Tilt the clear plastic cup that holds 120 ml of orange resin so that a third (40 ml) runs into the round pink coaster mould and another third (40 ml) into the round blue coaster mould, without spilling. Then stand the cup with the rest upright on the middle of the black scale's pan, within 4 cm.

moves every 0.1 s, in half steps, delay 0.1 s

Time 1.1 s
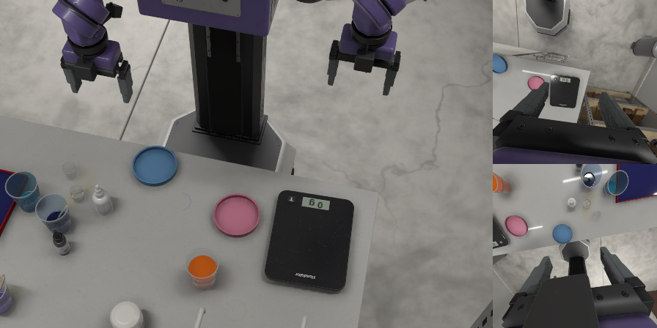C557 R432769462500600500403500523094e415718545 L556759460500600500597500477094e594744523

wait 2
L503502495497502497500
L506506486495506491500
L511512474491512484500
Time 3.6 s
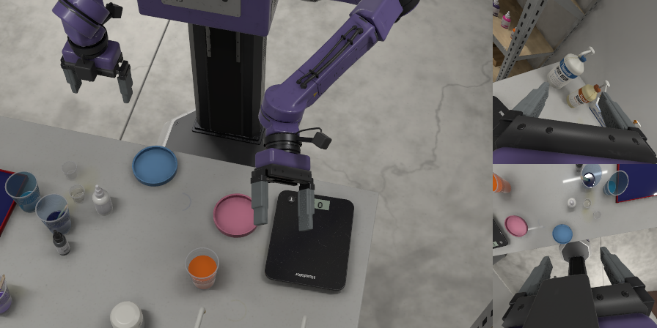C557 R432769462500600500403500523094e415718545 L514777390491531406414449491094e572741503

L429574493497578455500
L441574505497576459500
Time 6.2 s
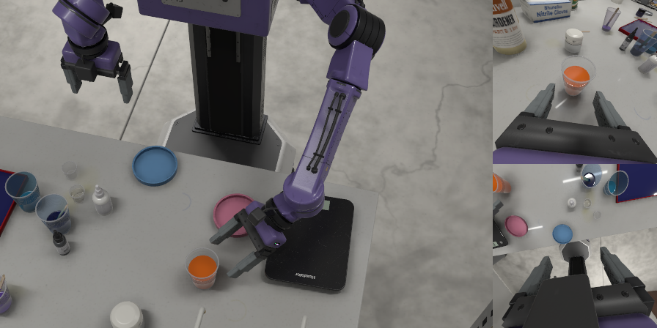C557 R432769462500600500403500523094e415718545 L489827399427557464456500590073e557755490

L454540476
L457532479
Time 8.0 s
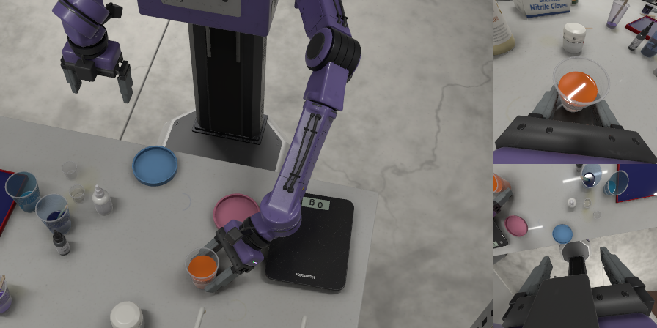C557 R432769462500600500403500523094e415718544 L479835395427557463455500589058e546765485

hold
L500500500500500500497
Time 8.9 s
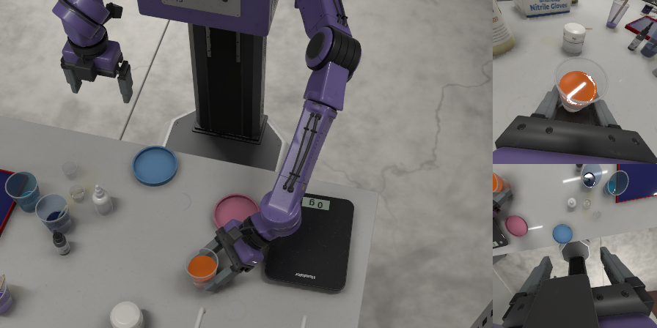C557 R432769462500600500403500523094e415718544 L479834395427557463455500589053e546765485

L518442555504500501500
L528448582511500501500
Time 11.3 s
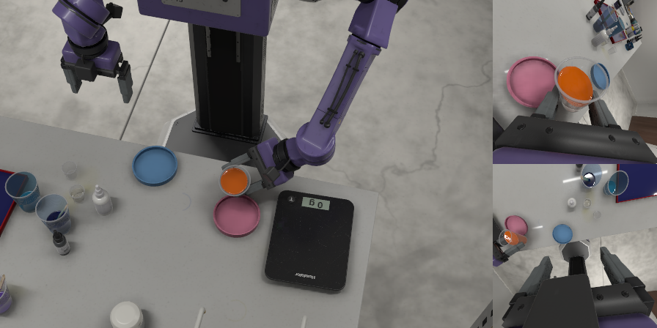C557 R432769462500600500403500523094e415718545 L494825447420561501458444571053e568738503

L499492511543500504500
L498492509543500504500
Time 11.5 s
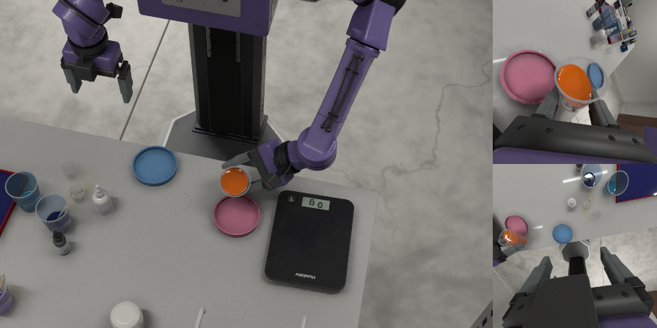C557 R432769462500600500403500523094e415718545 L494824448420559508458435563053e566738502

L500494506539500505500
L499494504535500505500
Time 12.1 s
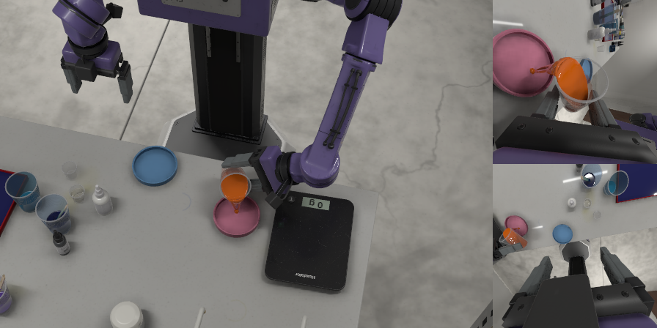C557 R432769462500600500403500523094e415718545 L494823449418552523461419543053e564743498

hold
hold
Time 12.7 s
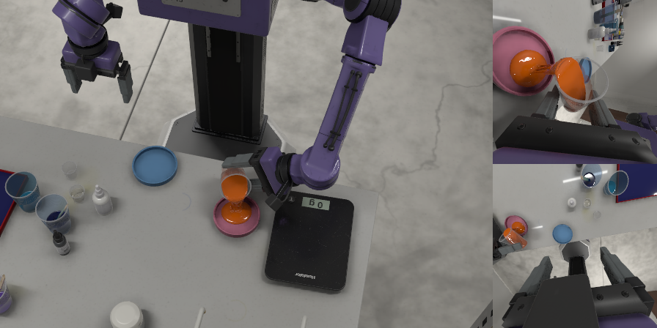C557 R432769462500600500403500523094e415718544 L494823449418551524461418541053e563743497

hold
hold
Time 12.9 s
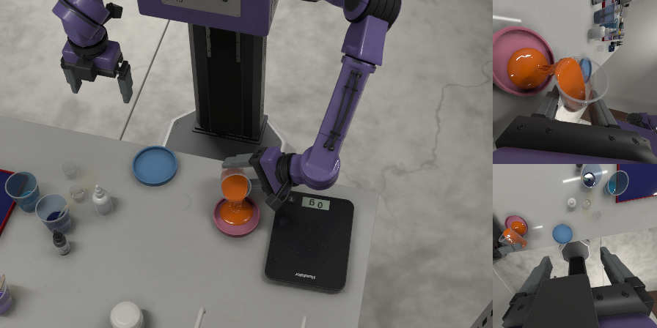C557 R432769462500600500403500523094e415718544 L494823449418551524461418541053e563743497

hold
hold
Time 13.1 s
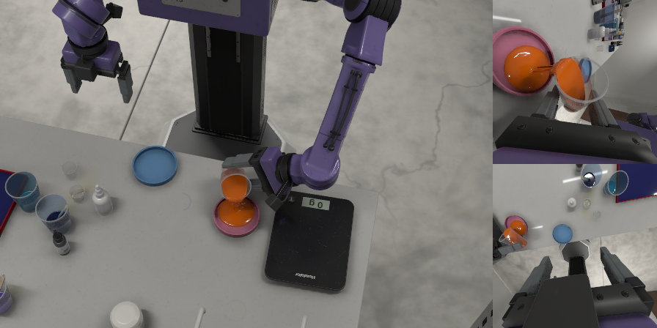C557 R432769462500600500403500523094e415718544 L494823449418551524461418541053e563743498

hold
hold
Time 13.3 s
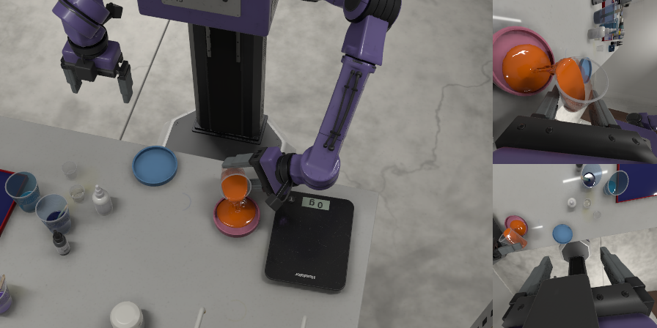C557 R432769462500600500403500523094e415718544 L494823449418551524461418541053e563743497

hold
hold
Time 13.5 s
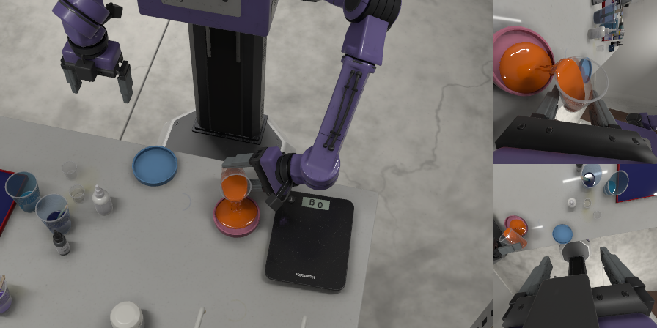C557 R432769462500600500403500523094e415718544 L494823449418551524461418541053e563743497

hold
hold
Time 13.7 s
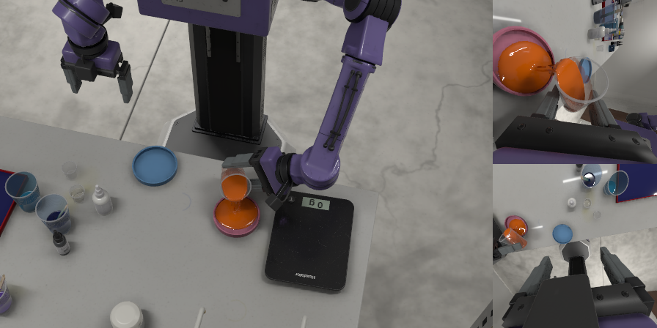C557 R432769462500600500403500523094e415718544 L494823449418551524461418541053e563743497

hold
hold
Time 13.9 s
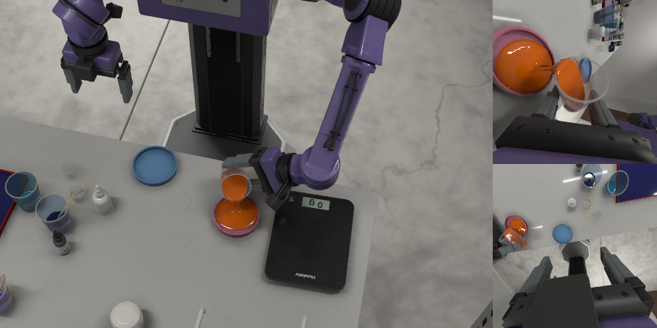C557 R432769462500600500403500523094e415718544 L494823449418551524461418541053e563743497

L500500500494500500500
L500500500487500499500
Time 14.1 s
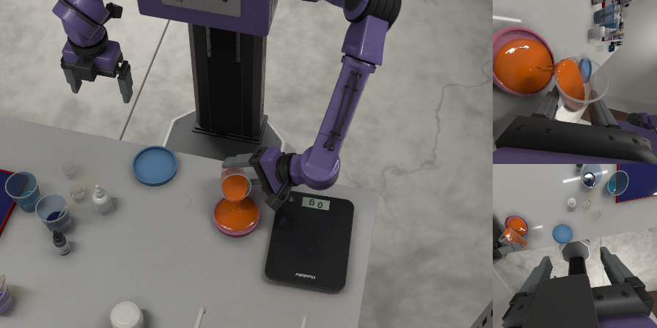C557 R432769462500600500403500523094e415718544 L494823449418551524461418541053e563743497

L499502498479500498500
L499502498472500498500
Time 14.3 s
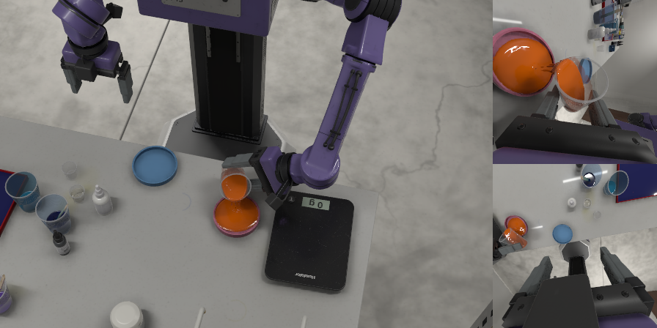C557 R432769462500600500403500523094e415718544 L494823449418552522461419544053e564742498

L499502496466500497500
L501504496465500495500
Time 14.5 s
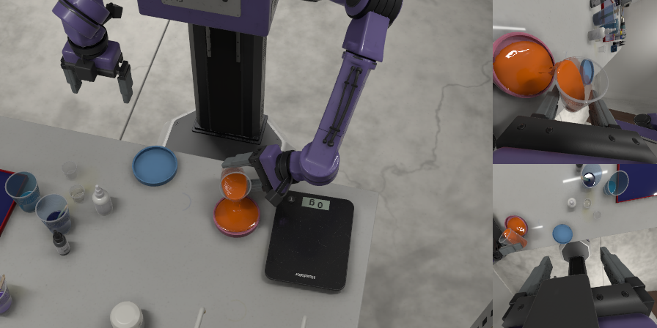C557 R432769462500600500403500523094e415718544 L494824449418555518460424551053e565740500

L501504496468500497500
L501504496472500496500
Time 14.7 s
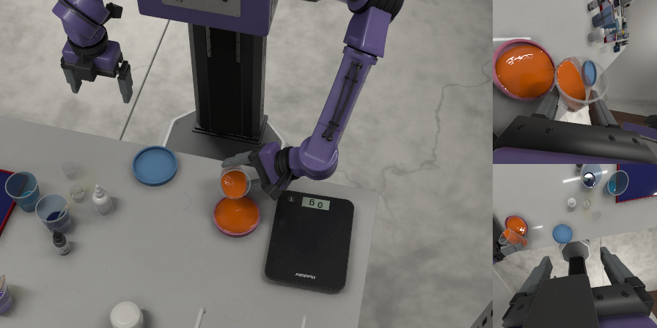C557 R432769462500600500403500523094e415718544 L494824449419557512459430558053e566739501

L501502496477500498500
L501502496483500499500
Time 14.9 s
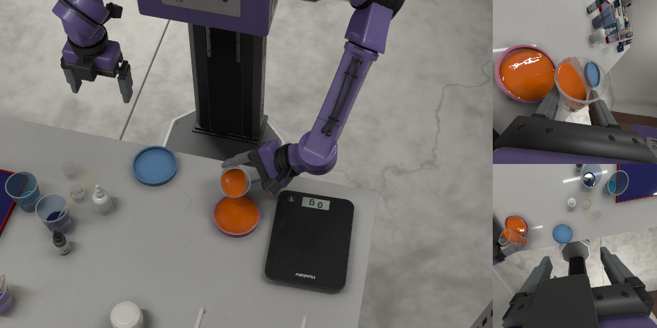C557 R432769462500600500403500523094e415718544 L494825448420559507458435564053e566738502

L501502498489500499500
L500500500
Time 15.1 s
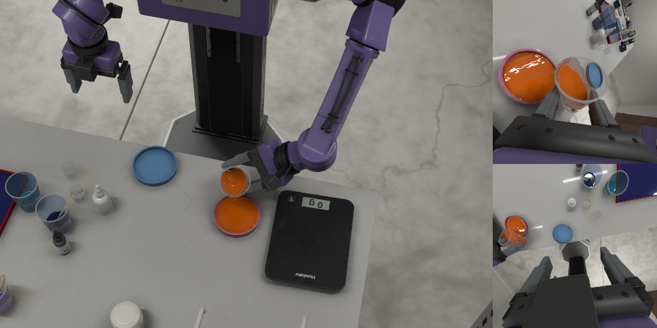C557 R432769462500600500403500523094e415718544 L494825448420560504458439567053e567738503

hold
hold
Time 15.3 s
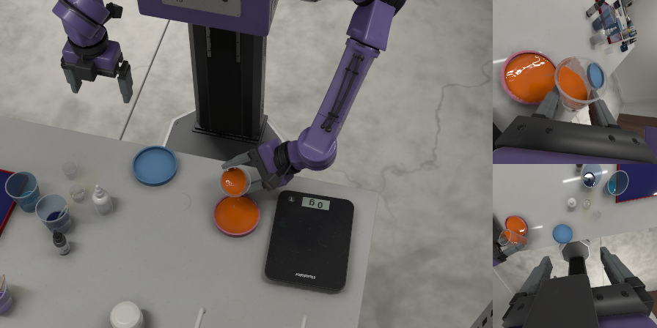C557 R432769462500600500403500523094e415718544 L494825448420560504458440568053e567738503

hold
hold
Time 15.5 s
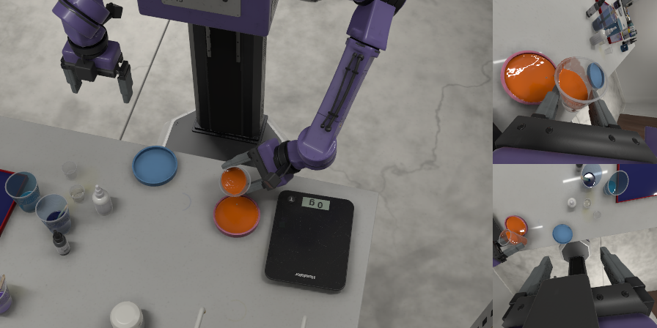C557 R432769462500600500403500523094e415718544 L494825448420560504458440568053e567738503

hold
hold
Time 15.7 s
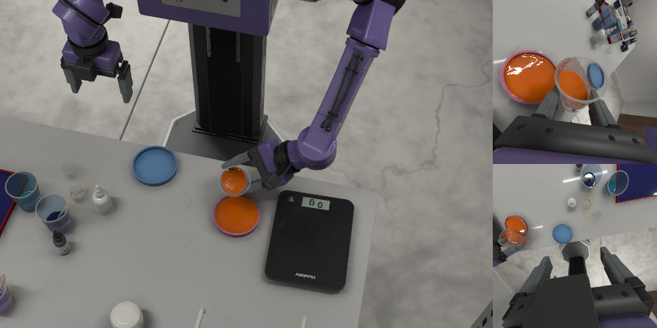C557 R432769462500600500403500523094e415718544 L494825448420560504458440568053e567737503

hold
hold
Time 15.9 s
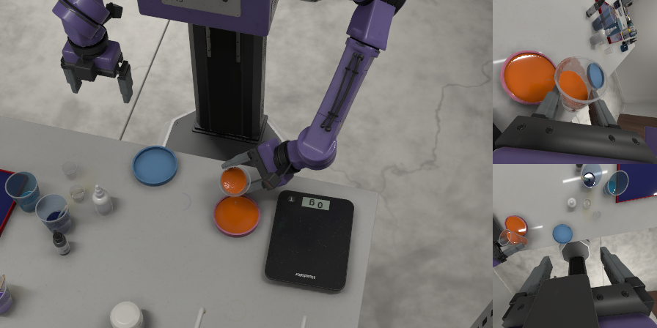C557 R432769462500600500403500523094e415718544 L494825448420560504458440568053e567737503

hold
hold
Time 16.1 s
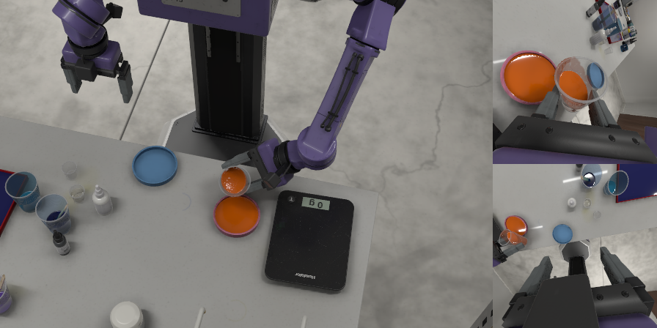C557 R432769462500600500403500523094e415718544 L494825448420560504458440568053e567737503

hold
hold
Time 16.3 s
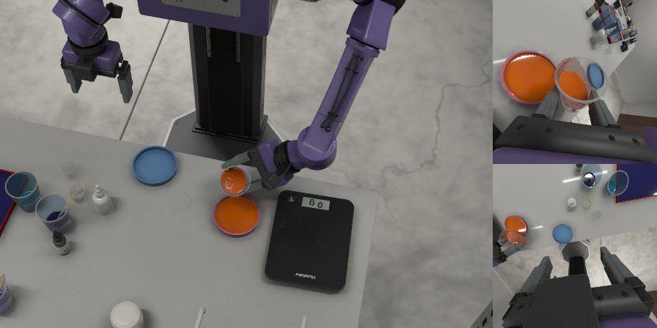C557 R432769462500600500403500523094e415718544 L494825448420560504458440568053e567737503

hold
hold
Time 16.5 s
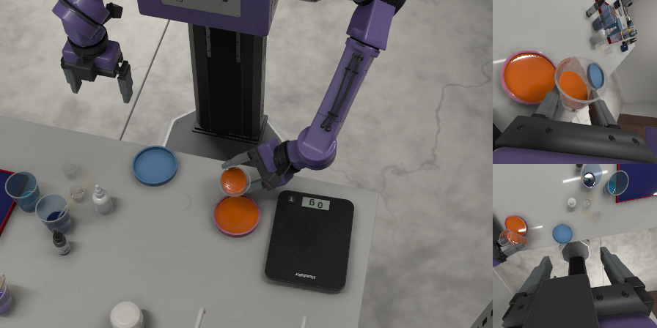C557 R432769462500600500403500523094e415718544 L494825448420560504458440568053e567737503

hold
hold
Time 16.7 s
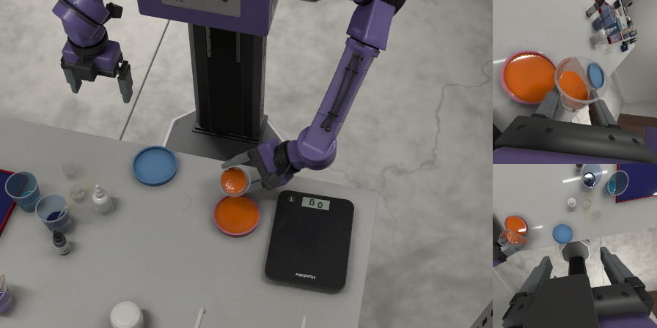C557 R432769462500600500403500523094e415718544 L494825448420560504458440568053e567737503

hold
hold
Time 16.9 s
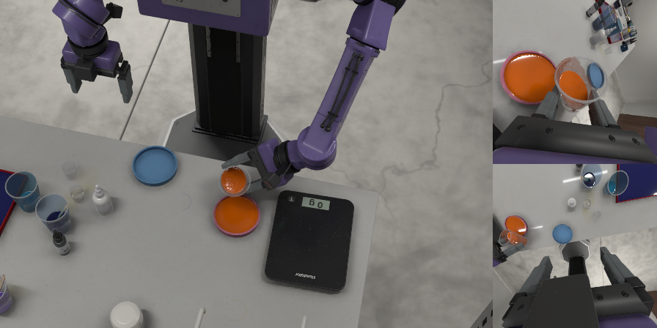C557 R432769462500600500403500523094e415718544 L494825448420560504458440568053e567737503

hold
hold
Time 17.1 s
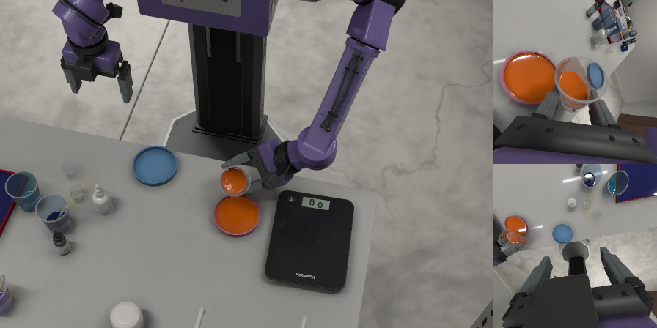C557 R432769462500600500403500523094e415718544 L494825448420560504458440568053e567737503

hold
hold
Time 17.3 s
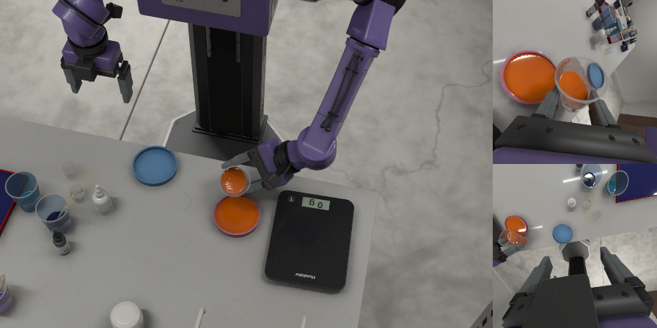C557 R432769462500600500403500523094e415718544 L494825448420560504458440568053e567737503

hold
hold
